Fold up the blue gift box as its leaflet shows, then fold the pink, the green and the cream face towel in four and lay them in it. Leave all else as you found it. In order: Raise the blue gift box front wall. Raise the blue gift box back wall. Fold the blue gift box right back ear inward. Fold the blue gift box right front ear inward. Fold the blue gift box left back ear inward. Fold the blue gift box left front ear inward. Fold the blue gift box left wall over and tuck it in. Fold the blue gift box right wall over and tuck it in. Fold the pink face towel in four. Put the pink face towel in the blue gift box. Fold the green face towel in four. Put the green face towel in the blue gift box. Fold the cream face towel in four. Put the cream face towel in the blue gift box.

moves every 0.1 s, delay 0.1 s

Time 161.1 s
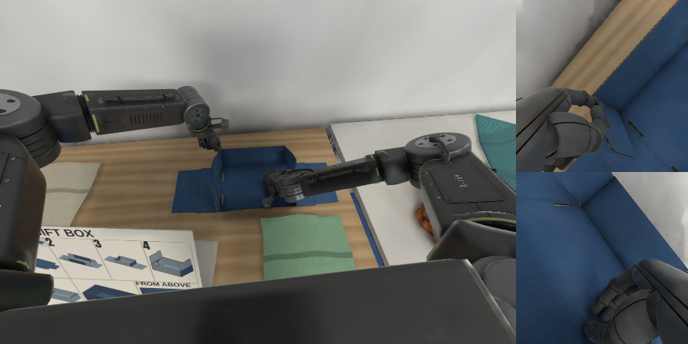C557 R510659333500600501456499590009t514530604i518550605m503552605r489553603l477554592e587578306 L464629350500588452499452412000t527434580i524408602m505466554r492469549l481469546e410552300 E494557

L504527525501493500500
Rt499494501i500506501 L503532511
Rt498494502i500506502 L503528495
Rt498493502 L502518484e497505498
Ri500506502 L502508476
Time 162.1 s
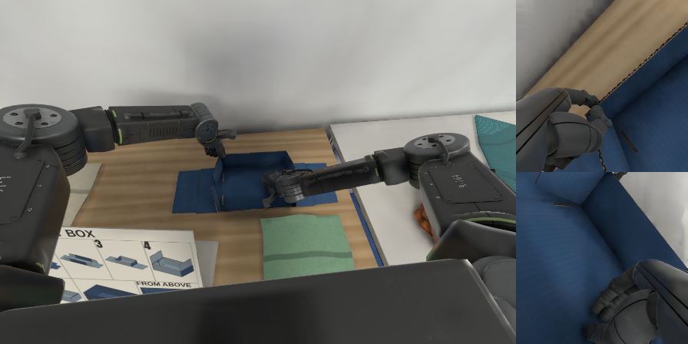C557 R510660333500600500456499590010t513529604i517551606m503552605r489553603l477554592e587579306 L466641350504589454506453412000t527434580i525406601m505466554r492469549l481469546e416560302 E494557

Li499503501
Rt498489501
L500500504i499503501
L499500512499500500500
L496500520498500500500
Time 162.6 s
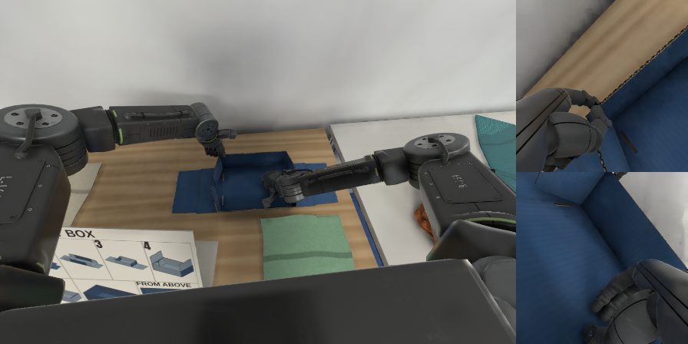C557 R510660333500600500456499590014t512526604i518553605m503552605r489553603l477554592e587579306 L466641351504588453507453412000t527434580i524408602m505466554r492469549l481469546e416560302 E494557

L490500525497500500500
L481501523496500500500i501499500
Rt499493502 L470502517494500500500
L462503511493500500500
Ri500504502 L457505508493500499500
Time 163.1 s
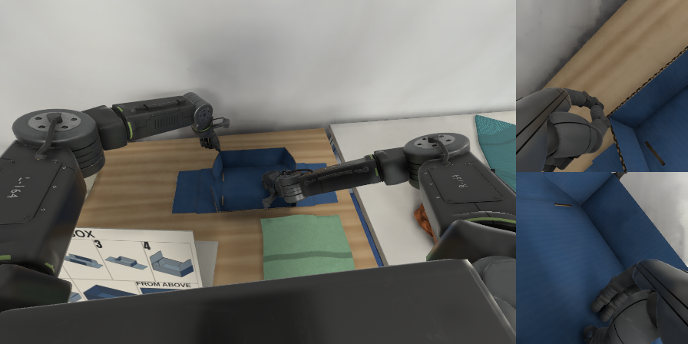C557 R510660333500600500456500590015t512526604i518554606m503552605r489553603l477554592e586579306 L459642359504585448507447415000t527434580i524408602m505466554r492469549l481469546e420563304 E494557

Ri499503501 L455507505493500500500
Rt499493501i499502501 L455508502493500500500
Rm500499499 L456510499493500500500
Ri500502500 L458512497494500500500
Rt500495501 L462513494494500500500
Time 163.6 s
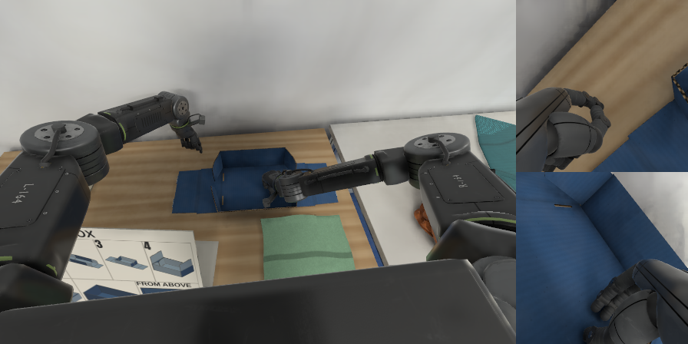C557 R510660333500600500456499590016t512525605i517554606m503553605r489553603l477554592e587578306 L440645361505579439506438422000t527434580i524408602m505466554r492469549l481469546e420568302 E494557

Ri500501500 L465513493495501500500
L470513492496501500500
L474512492
Ri500499500 L482509493
Rt501496501
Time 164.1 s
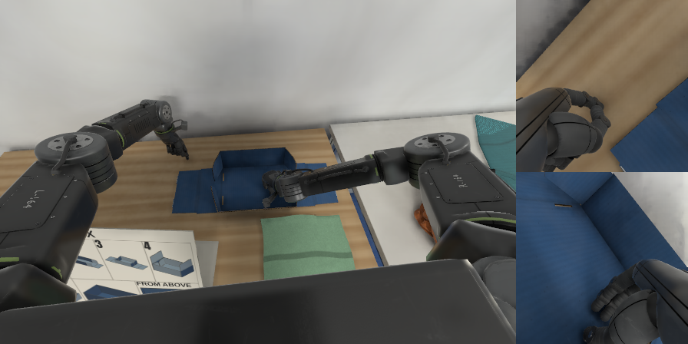C557 R510660333500600500456500590015t512525605i517554606m503552605r489553603l477554592e587578306 L427650358505575434505433425000t527434580i524408602m505466554r492469549l481469546e421573301 E494557

hold
Ri500498499
L501500499499500500500
hold
Rt501496500i500499500
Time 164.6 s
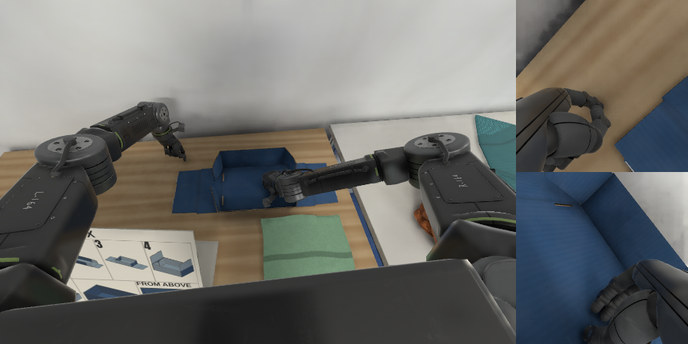C557 R510660333500600500456500590014t512526605i518552605m503552605r489553603l477554592e587578306 L425651358505574433505433426000t527434580i524408602m505466554r492469549l481469546e420574301 E494557

hold
hold
Rt501497501
L500499498
L500498498
L501498497
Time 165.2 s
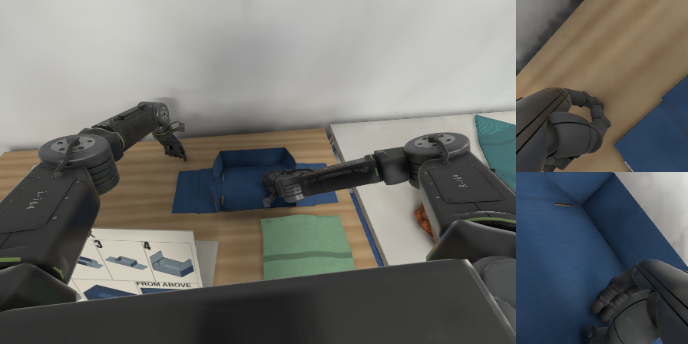C557 R510660333500600500456500590014t513526604i518552605m503552605r489553603l477554592e586578306 L425651358505574433505433426000t527434580i524408602m505466554r492469549l481469546e421574301 E494557

Ri500501500
Rt501498501
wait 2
R501498499t501493501i500505501m500505500r500505500l500504500
R501490499t501486501i500512501m500510501r500509500l500509500
R501480499t501482500i500515500m500511500r500509500l500510500
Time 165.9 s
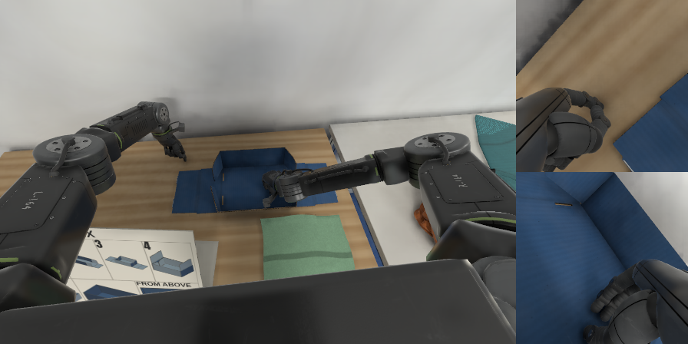C557 R510660333500600500456500590014t513526604i518553605m503553605r489553603l477555592e587578306 L425651357505574433505433426000t527434580i524408602m505466554r492469549l481469546e420574300 E494557

R500473499500501500500t500491500i500508500r500507500l500508500
R497469502499502500500t499499499i500502499e501481507
R494469508497504499500t499503500i500498500m500501500 Le502498502
R490470516497506498500
R486472522496506498500t500502500
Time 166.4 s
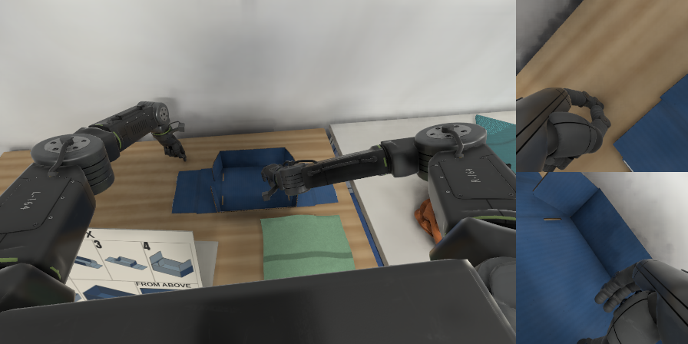C557 R510651333500600499457501590039t513513605i518565605m503564605r489563603l477566592e588572307 L425651357505574433505433426000t527434580i524408602m505466554r492469549l481469546e419573300 E494557

R483475527496506498500
R482478530496506499500
R480483533497507499500
R479488535496507499500e467490514
R479493536496506498500
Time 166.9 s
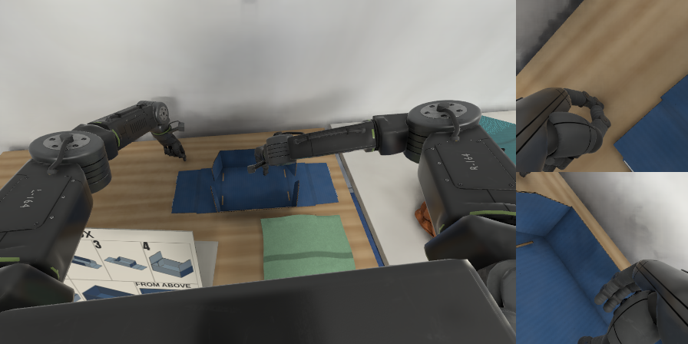C557 R503639345502600493467508594036t513515605i518564606m503564605r489564603l477566592e580566313 L425651357505574433505433426000t527434580i524408602m505466554r492469549l481469546e419572300 E494557

R480495537496505499500
R481497537497505499500
R482498535497505499500
R485506528497504499500
R488514520498503499500
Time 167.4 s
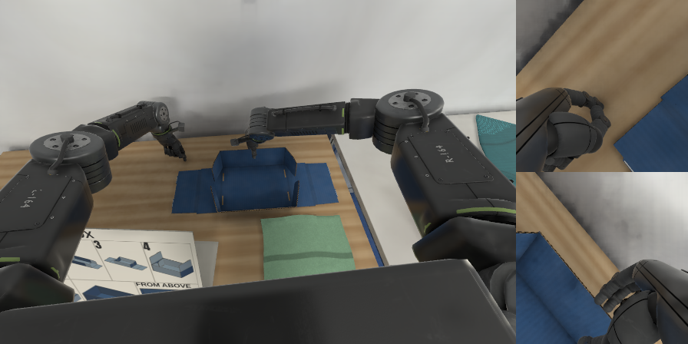C557 R494637361504599485475515596036t513515605i518564606m503564605r489564603l477566592e565564317 L425651357505574433505433426000t527434580i524408602m505466554r492469549l481469546e419572300 E494557

R493522510
R497526503500501500500
R500526498
R501523495e493512497
R501514495
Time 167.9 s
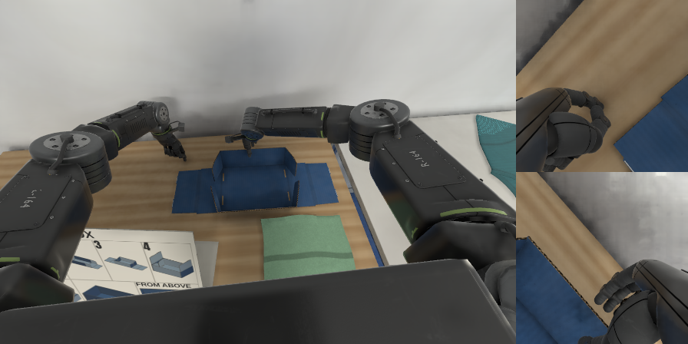C557 R491646366504598482478518596036t513515605i518564606m503564605r489564603l477566592e557570317 L425651357505574433505433426000t527434580i524408602m505466554r492469549l481469546e419572300 E494557

R501507496
hold
hold
hold
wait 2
R502499499
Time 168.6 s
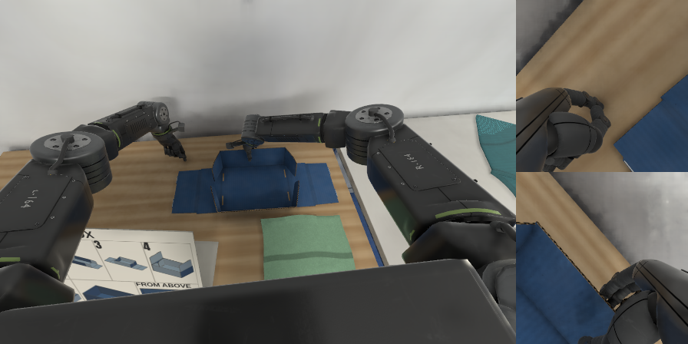C557 R491650365504598483478517596036t513515605i518564606m503564605r489564603l477566592e556571316 L425651357505574433505433426000t527434580i524408602m505466554r492469549l481469546e419572300 E494557

R502498499
hold
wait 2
Rt500503500i500497500m500497500r500496499l500499500
Rt500505500i500494500m500495500r500494499l500497500
Rt500505500
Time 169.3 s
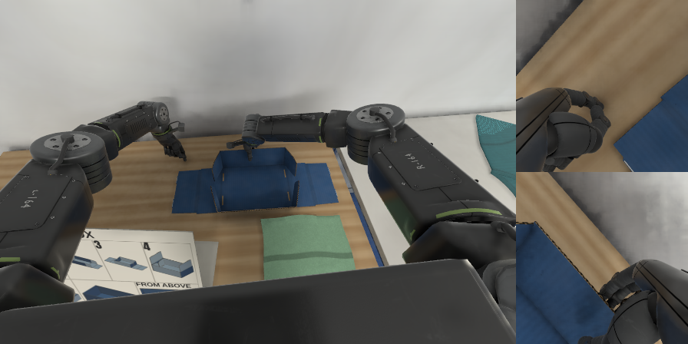C557 R491649365504598483478517596035t513515605i518563606m503563605r489563602l477566592e556571316 L425651357505574433505433426000t527434580i524408602m505466554r492469549l481469546e419572300 E494557

Rt500505500i500494500m500495500r500495500l500497500
Rt500505500i500494500m500495500r500496500l500497500
Rt500505500i500494500m500495500r500496500l500497500
Rt500505500i500494500m500495500r500496500l500496500
Rt500505500i500494500m500495500r500496500l500496500
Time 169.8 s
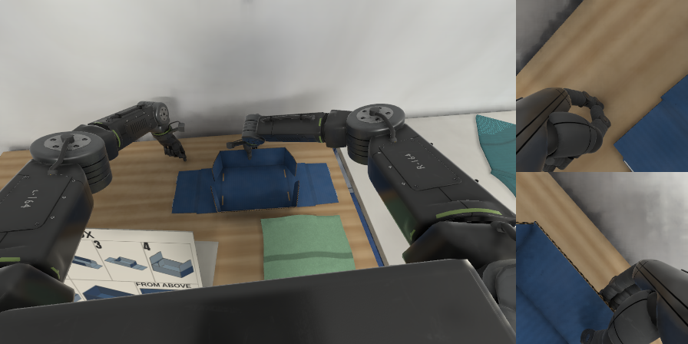C557 R491649365504598483478517596019t513523605i518554606m503555605r489555602l477561592e556571316 L425651357505574433505433426000t527434580i524408602m505466554r492469549l481469546e419572300 E494557

Rt499505500i500494500m500495500r500496500l500495500
Rt499505500i500494500m500495500r500496500l500495500
Rt500505500i500493500m500495500r500496500l500494500
Rt500506500m500495500r500496500l500494500
Rt500506500m500495500r500495500l500494500
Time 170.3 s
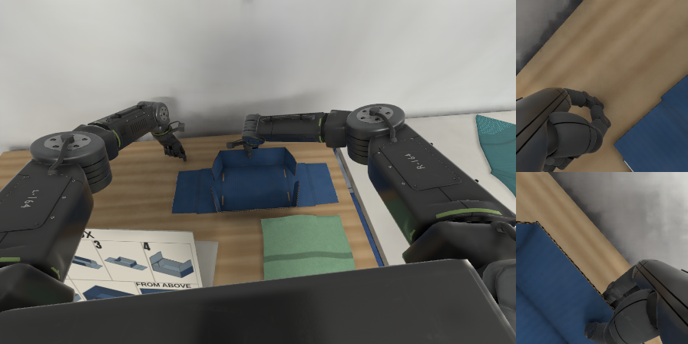C557 R491649365504598483478517596004t512530605i518545606m503548605r489549602l477554592e556571316 L425651357505574433505433426000t527434580i524408602m505466554r492469549l481469546e419572300 E494557

Rt500503499m500500499r500494500l500493500
R501500498t501512495i499492497m500499499r500492500l500491500
Rt502521490i499486494m500497497
Rt503526487i498483492m500494497
Ri497483492r501495498
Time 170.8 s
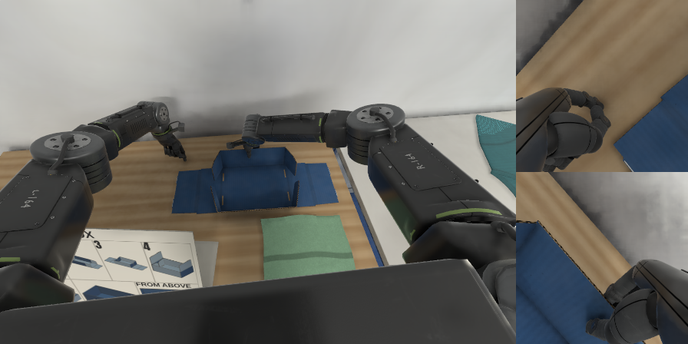C557 R491649365504598483478517596000t513533604i519544606m503544604r489541603l476543592e556571316 L425651357505574433505433426000t527434580i524408602m505466554r492469549l481469546e419572300 E494557

Ri495483492r502494497l501499499
R501498499
R501495498i497482492l501498499
R501492497
R501490496
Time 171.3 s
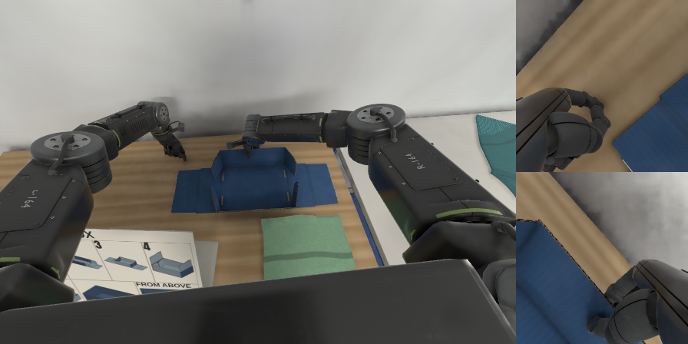C557 R491649365504598483478517596000t513534604i517544606m503543604r490540603l477541592e557571316 L425651357505574433505433426000t527434580i524408602m505466554r492469549l481469546e419572300 E494557

R501489496
R501488496
R501488496
R501489497
R500492497t501525488m501497499
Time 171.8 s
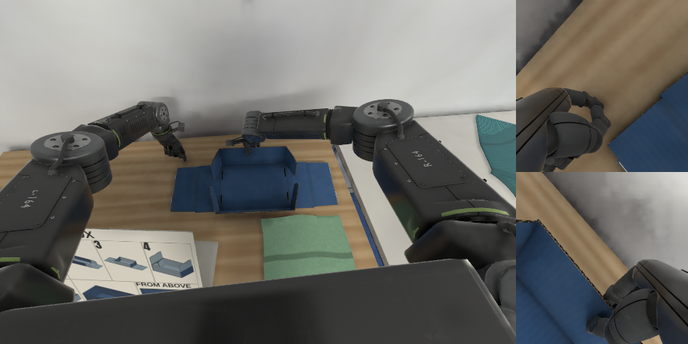C557 R492645364504599483478517596000t513533604i518544606m503543603r490540602l477540591e559569317 L425651357505574433505433426000t527434580i524408602m505466554r492469549l481469546e419572300 E494557

R500495498
hold
hold
hold
L501500494
L501501489
